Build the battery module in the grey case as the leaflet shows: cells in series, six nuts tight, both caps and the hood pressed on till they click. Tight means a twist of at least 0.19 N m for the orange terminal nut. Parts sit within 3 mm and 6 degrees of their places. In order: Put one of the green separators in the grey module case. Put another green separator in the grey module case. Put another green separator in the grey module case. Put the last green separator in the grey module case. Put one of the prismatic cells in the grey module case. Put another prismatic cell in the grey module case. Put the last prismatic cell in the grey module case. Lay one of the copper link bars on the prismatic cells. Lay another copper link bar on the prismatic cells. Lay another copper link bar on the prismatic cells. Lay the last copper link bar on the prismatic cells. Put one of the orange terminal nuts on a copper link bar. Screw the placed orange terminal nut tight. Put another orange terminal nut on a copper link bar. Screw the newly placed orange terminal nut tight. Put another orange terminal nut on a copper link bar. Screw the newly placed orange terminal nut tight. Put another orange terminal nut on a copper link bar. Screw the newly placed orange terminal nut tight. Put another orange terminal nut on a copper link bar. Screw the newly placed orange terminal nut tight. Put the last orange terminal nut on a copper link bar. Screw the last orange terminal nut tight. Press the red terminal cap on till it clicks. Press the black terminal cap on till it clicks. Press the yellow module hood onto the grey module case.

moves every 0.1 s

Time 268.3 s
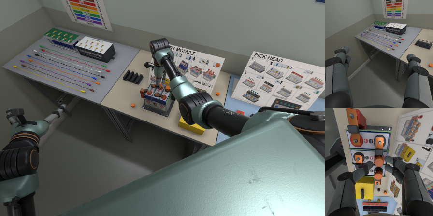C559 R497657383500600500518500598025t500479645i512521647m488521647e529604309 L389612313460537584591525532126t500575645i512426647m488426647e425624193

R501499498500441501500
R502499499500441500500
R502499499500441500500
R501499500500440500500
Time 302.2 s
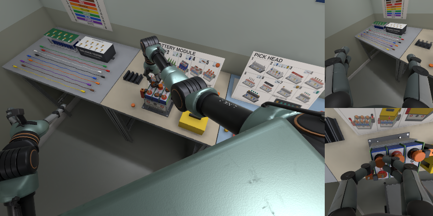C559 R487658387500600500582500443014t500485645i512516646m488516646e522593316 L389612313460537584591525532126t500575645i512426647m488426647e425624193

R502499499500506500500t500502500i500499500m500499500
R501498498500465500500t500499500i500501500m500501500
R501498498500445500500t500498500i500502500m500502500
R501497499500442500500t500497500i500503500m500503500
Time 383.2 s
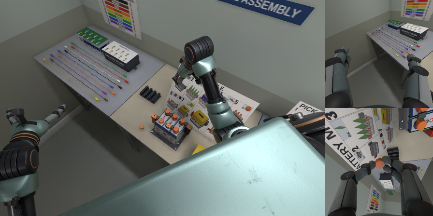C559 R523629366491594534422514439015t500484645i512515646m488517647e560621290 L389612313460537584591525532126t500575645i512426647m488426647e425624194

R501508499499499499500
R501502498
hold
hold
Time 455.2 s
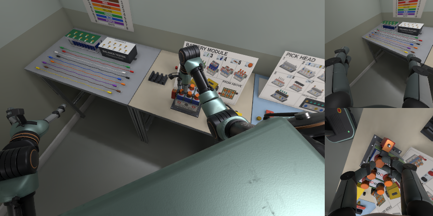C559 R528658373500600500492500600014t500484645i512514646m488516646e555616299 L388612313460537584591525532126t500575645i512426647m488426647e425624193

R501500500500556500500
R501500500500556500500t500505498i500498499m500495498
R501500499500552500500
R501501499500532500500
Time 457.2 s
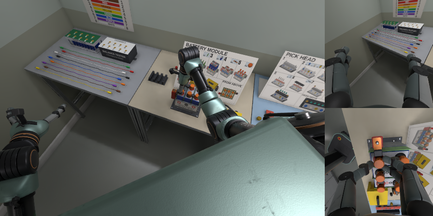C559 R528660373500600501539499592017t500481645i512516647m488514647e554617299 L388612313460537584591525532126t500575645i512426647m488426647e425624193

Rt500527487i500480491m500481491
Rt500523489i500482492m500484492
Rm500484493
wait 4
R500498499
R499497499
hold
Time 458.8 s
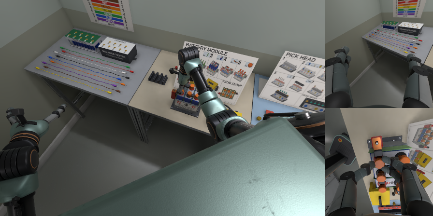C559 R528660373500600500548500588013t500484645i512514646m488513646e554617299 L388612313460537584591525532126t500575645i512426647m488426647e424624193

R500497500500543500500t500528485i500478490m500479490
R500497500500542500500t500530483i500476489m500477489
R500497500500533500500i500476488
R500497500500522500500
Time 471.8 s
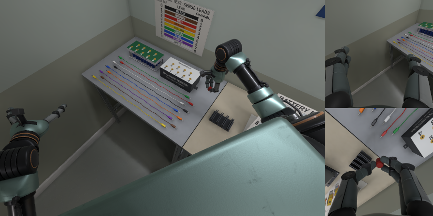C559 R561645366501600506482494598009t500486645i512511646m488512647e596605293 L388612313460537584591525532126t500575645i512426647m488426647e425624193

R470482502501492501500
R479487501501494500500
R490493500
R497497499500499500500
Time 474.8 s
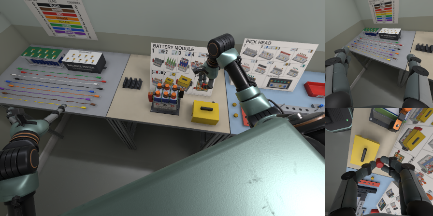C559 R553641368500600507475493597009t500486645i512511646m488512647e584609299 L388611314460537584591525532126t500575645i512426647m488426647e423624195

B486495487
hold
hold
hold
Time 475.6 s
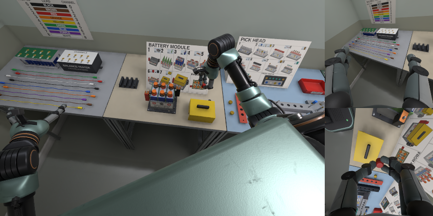C559 R553641367500600507475493597009t500486645i512511646m488512647e587609296 L388612313460537584591525532126t500575645i512426647m488426647e424624193

hold
hold
R488500500501500499500
R476502500502500499500
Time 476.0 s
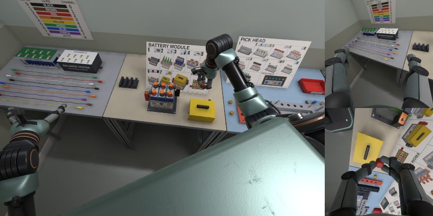C559 R550641367501600508475492597009t500486645i512511646m488512647e585610296 L388612313460537584591525532126t500575645i512426647m488426647e424624193

R463503500505500499500
R454504501508500499500
R446505502507500499500t500510496i500492496m500491497
R443505503t500509496m500492497
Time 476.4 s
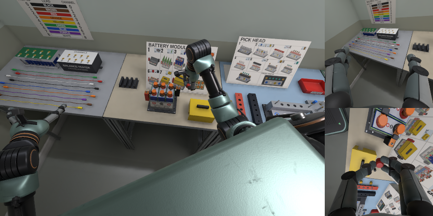C559 R531644369502599516475485596009t500486645i512511646m488512647e563618294 L388612313460537584591525532126t500575645i512426647m488426647e425624194

R440505504500500499500i500493497
R439506504497500498500
R441506505493501496500
R441506505491501495500t500510496i500492497m500491497
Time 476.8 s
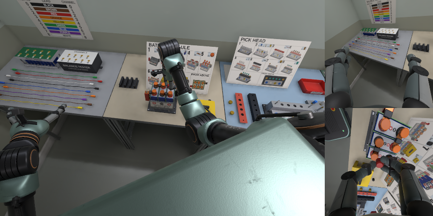C559 R506647371506599509475493597009t500486645i512511646m488512647e535616296 L388612313460537584591525532126t500575645i512426647m488426647e425624193

R441505504493500495500t500512495i500491496m500490496
R442506503496500496500t500513495i500490496m500489496
R448509503t500514494
R459513502500500499500m500488495
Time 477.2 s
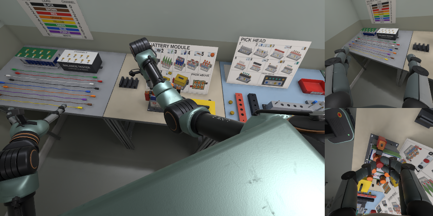C559 R483650373511599503475500597008t500486645i512511646m488512647e517604302 L389612313460537584591525532126t500575645i512426647m488426647e425624193

R474516501
R488516500
R498511500
Rt500509497i500493497m500492497
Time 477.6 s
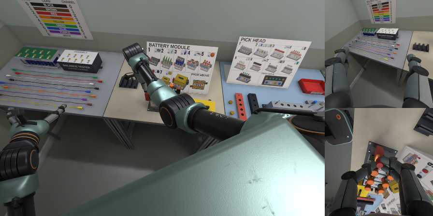C559 R477656374512599503475500597008t500486645i512511646m488512647e513599304 L389612313460537584591525532126t500575645i512426647m488426647e425624193

R502500499500500500500
R501499499
hold
L501499499
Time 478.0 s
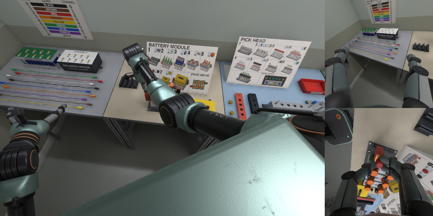C559 R477656374512599503475500597009t500486645i512511646m488512647e513599304 L389612313460537584591525532126t500575645i512426647m488426647e425624193

hold
R502499499
R503499499
R504499499
hold
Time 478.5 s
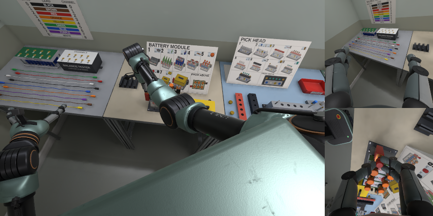C559 R478656374512599503475500597009t500486645i512511646m488512647e513599304 L389612313460537584591525532126t500575645i512426647m488426647e425624193

hold
hold
R501500499501500499500
R501501498501500498500
R501502498
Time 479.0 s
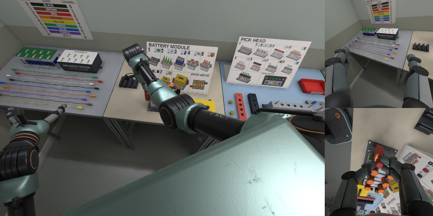C559 R478657373514599504475500597009t500486645i512511646m488512647e513599304 L389612313460537584591525532126t500575645i512426647m488426647e425624193

R501502499
R501503499
R501503499
R501503499
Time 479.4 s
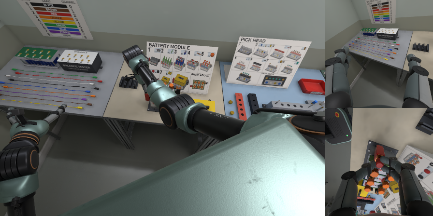C559 R478658373514599504475500597009t500486645i512511646m488512647e513599304 L389612313460537584591525532126t500575645i512426647m488426647e425624193

R501503499t500511496
Rt500510496i500494498
R502500499
hold
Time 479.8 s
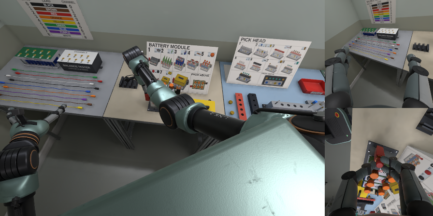C559 R478659373514599504475500597009t500486645i512511646m488512647e513599304 L389612313460537584591525532126t500575645i512426647m488426647e425624193

hold
R501503499
R501507499
R502508499
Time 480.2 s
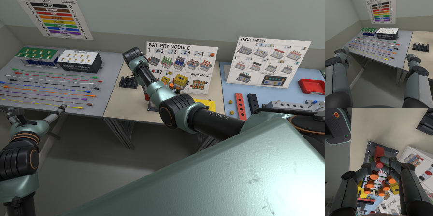C559 R478660374514599504475500597009t500486645i512511646m488512646e513599304 L389612313460537584591525532126t500575645i512426647m488426647e425624193

R502509499t500511495i500492497m500491496
R502510500t500512495i500491497m500490496
R502511500t500514494m500489496
R502511499
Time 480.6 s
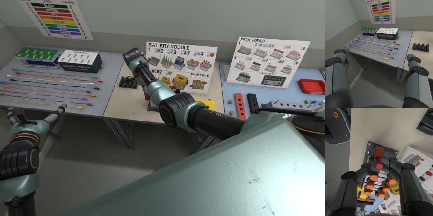C559 R477661375514599504475499597008t500486645i512510645m488511646e512599306 L388612314460537584591525532126t500575645i512426647m488426647e425624195

Ri500491496
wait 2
R502506499
R502503499
R502499500
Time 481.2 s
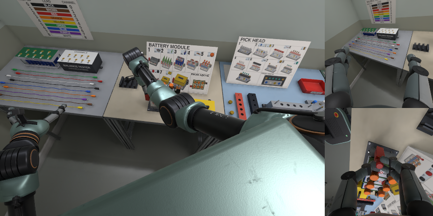C559 R478660374514599504475500597008t500486644i512511645m488512646e512599305 L388612314460537584591525532126t500575645i512426647m488426647e425624194

R502497499
R502497499
R502497499
Rt500512495i500492497m500490496
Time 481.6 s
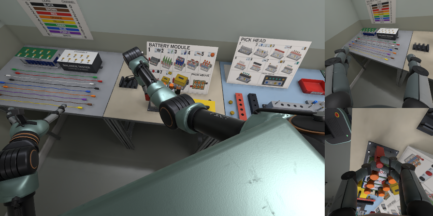C559 R478660373514599503475500597008t500486645i512511646m488512646e513599304 L389612313460537584591525532126t500575645i512426647m488426647e425624193

Rt500514494i500490496m500488495
Rt500510496i500492498m500491497
R501498500t500504499i500497499m500497499
R501499500t500499500i500501500m500501500
Rt500498500i500502500m500502500
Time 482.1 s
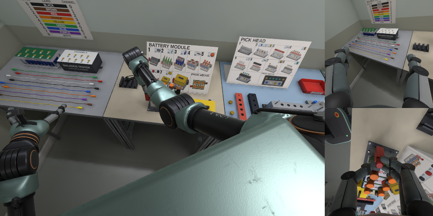C559 R478660373514599504475500597011t500484645i512512646m488513647e513599304 L389612313460537584591525532126t500575645i512426647m488426647e425624193

R501498499t500497500i500504500m500503500
R501493499t500497500i500504500m500504500
R501486499t500498499i500503499
R502478499t500496500i500506500m500506500
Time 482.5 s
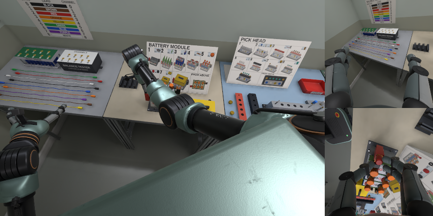C559 R478656374514599504475500597018t500481645i512516646m488517647e512599304 L389612313460537584591525532126t500575645i512426647m488426647e425624193

R505473499m500505500
R519475499499497501500i500505501
R536483500499494501500
R551490502499491501500t500499500
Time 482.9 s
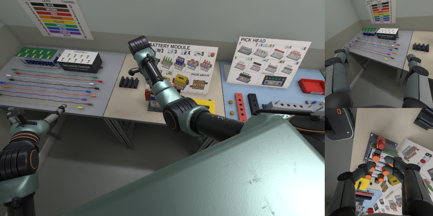C559 R488647374512599504469500595026t500479645i512521647m488521647e516603303 L389612313460537584591525532126t500575645i512426647m488426647e425624193

R558494503499490502500t500499500
R560496503501490503500
R562498503504490503500
R560499502504490502500
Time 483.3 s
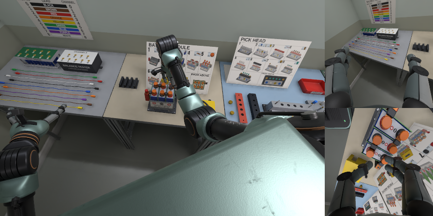C559 R512646375507599509456495590026t500478645i512521647m488521647e534613300 L389612313460537584591525532126t500575645i512426647m488426647e425624193

R559499502502490501500
R559499503499490500500
R560501503497490500500
R560504504494490500500
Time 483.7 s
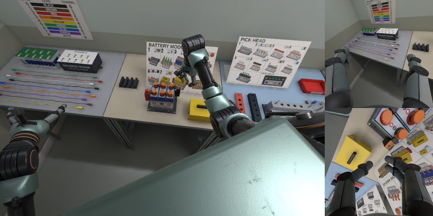C559 R537647377506600508443497582027t500478645i512521647m488521647e557615301 L389612313460537584591525532126t500575645i512426647m488426647e425624193

R560507504492490501500
R559511503494490501500
R556516502497491501500
R552523501499491502500
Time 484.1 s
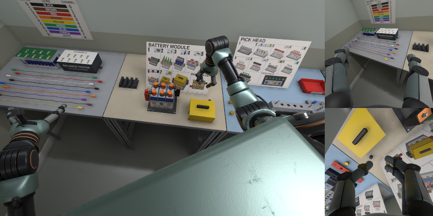C559 R561653378504600501432502573027t500478645i512521647m488521647e578609302 L388612313460537584591525532126t500575645i512426647m488426647e424624193

R548530501499491502500
R541539501500492502500
R534545502500492501500
R522545501500494501500
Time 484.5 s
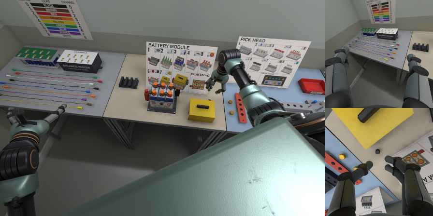C559 R577670379501600500424501564027t500478645i512521647m488521647e587606300 L388612313460537584591525532126t500575645i512426647m488426647e424624193

R513543500500495501500
R505533499
R501524498501498500500
R500510499
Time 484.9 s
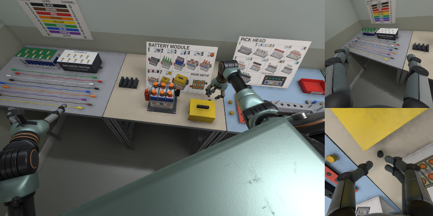C559 R579683379500600500421500561027t500478645i512521647m488521647e583608301 L388612313460537584591525532126t500575645i512426647m488426647e424624193

hold
hold
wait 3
R499499498
R497499498
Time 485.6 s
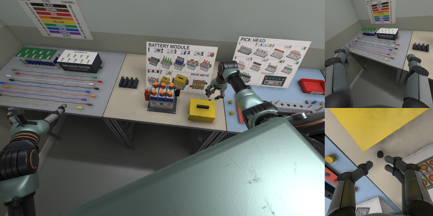C559 R579683379500600500421500561027t500478645i512521647m488521647e583608301 L388612313460537584591525532126t500575645i512426647m488426647e424624193

hold
R499498499
hold
hold
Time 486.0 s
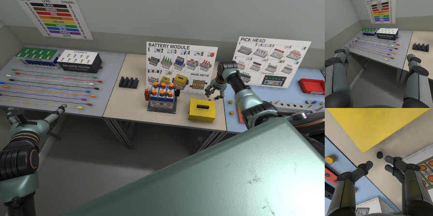C559 R579683379500600500421500561027t500478645i512521647m488521647e582608301 L388612313460537584591525532126t500575645i512426647m488426647e424624193

R499500499500494500500
R499503498500489500500
R498506498500486500500
R498509498500485500500
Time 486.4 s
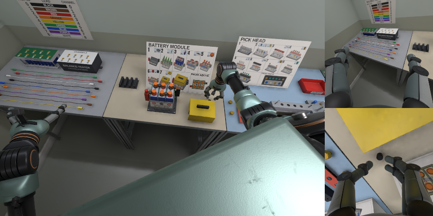C559 R578685379500600500412500548027t500478645i512521647m488521647e582609301 L388612313460537584591525532126t500575645i512426647m488426647e424624193

R498511498500488500500
R499514498500491500500
R499514498500495500500
R499512499t500504500i500496500m500495500
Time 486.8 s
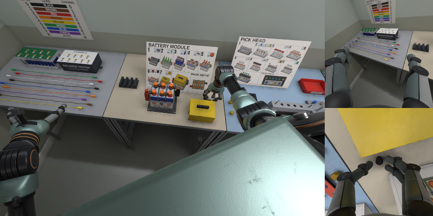C559 R578691378499600500408500538026t500478645i512521647m488521647e579609302 L388612313460537584591525532126t500575645i512426647m488426647e424624193

R500509499t500505500i500495500
R500506499i500495500m500494500
R500502499t500505500i500495500m500494500
Rt500505500i500495500m500494500
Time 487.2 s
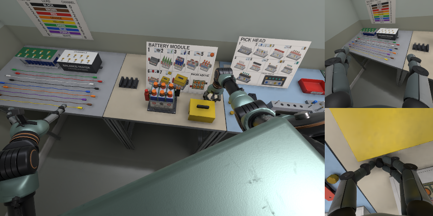C559 R578694379500600500408500538014t500484645i512515647m488514647e577609303 L388612313460537584591525532126t500575645i512426647m488426647e424624193

Rt500505500i500495500m500494500
Rt500499500i500499500m500494500
Rt500504498i500497498m500497498
Rt500510496i500493497m500494497
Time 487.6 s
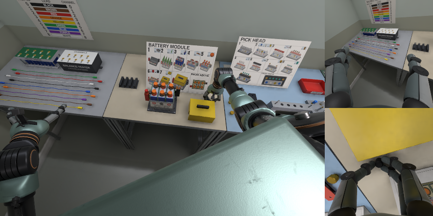C559 R578694379500600500408500538011t500484645i512513646m488511647e577609303 L388612313460537584591525532126t500575645i512426647m488426647e424624193

Rt500513495i500492497m500494496
Rt500511496m500493497
Rm500492497
Ri500492497
R500498499t500510496i500491497
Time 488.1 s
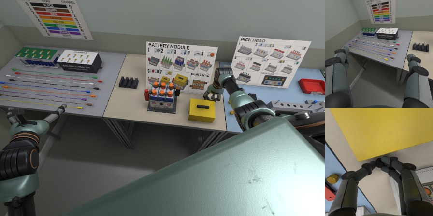C559 R578694379500600500408500538009t500486645i512513646m488511646e577609303 L388612313460537584591525532126t500575645i512426647m488426647e424624193

R500493499
R500485499500501500500t500511496m500491497
R499475498500505500500t500511495
R498466498500509500500m500491496
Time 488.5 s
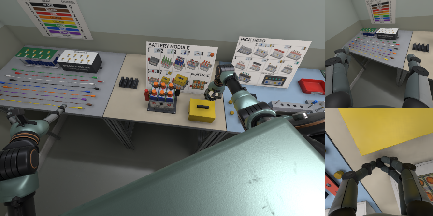C559 R577687378500600500409500543009t500487645i512513646m488511647e580609301 L388612313460537584591525532126t500575645i512426647m488426647e424624193

R495457499500515500500t500512495i500490496
R490450499500520500500t500513495i500489496m500490496
R482448500500525500500t500514494i500488495m500489495
R474450500499529500500
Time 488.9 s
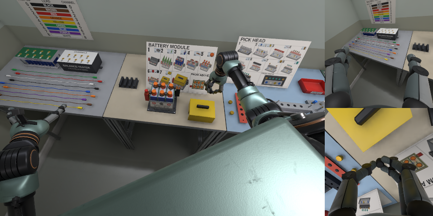C559 R572666379500600501427500568008t500487645i512513646m488511646e585607300 L388612313460537584591525532126t500575645i512426647m488426647e424624193

R464457501499533500500
R456466501500537500500
R449475502500541500500
R446484501500542500500
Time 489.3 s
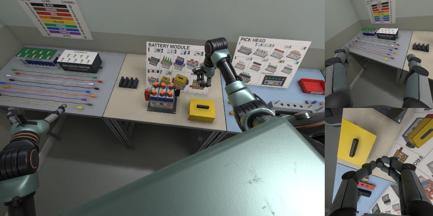C559 R553654380500600500473500596008t500487645i512513646m488511646e576609303 L388612313460537584591525532126t500575645i512426647m488426647e425624193

R443490501500543500500
R444495501500543500500
R448499501500540500500
R457503501500533500500
